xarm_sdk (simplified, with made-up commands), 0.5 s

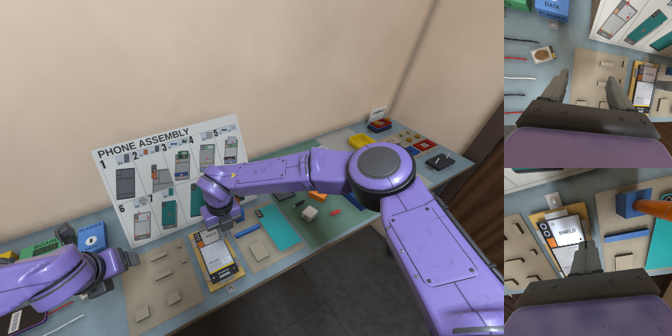R 534 -28 845, 0 0 -100, 24 -97 0, 4. L 456 224 909, 49 -3 -87, 22 -96 15, 70. Base. Camera 132 -18 1450, 73 -17 -66, -22 -97 0
right.set_servo_cartesian([533.9, -27.6, 845.0, 179.8, -0.1, 14.1])
right.set_gripper_position(36)
left.set_servo_cartesian([455.6, 224.4, 909.1, 170.3, -27.5, 17.3])
left.set_gripper_position(629)
base.move(0.0, 0.0, 0.0)

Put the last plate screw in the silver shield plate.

right.set_servo_cartesian([532.6, -15.2, 835.9, 179.9, -0.2, 14.1])
right.set_gripper_position(56)
left.set_servo_cartesian([455.7, 224.3, 909.1, 170.1, -27.4, 17.4])
